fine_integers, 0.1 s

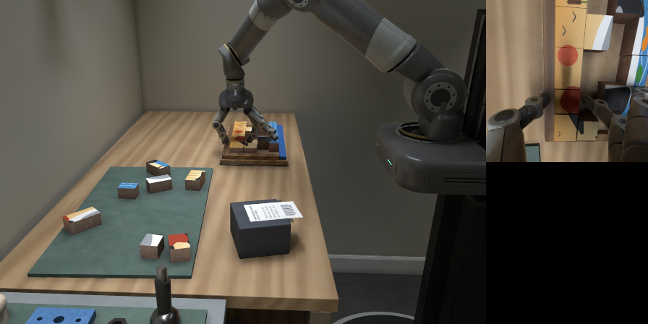R 546 -358 57, -4 -8 -100, -100 0 4, 58, tips 0 -44 176, 30 120 161, 0 38 178, -30 124 158. Base. Camera 457 1046 527, 5 -93 -37, -100 -5 0
54644,-35826,5729,21622,-21583,486,5850,0,-4404,17610,3034,11959,16148,0,3775,17824,-3034,12383,15759,0,0,0

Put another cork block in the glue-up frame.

54660,-35829,5698,21614,-21571,469,5441,0,-3991,17609,3034,12316,15800,0,3811,17828,-3034,12451,15687,0,-1,-1
